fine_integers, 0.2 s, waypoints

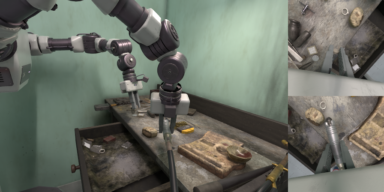R 560 -411 832, 14 23 -96, 86 -51 0, 25. L 566 -159 831, 12 -32 -94, -91 -41 3, 16. Camera 272 -798 1076, 45 86 -25, 89 -45 3
56003,-41052,83206,-25946,-14838,-3546,2466,56571,-15909,83085,24379,-15713,4074,1627

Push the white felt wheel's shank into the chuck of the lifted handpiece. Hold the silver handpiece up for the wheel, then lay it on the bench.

55975,-39798,84989,-26012,-14870,-3519,0,57096,-16497,83945,25881,-11196,5036,0
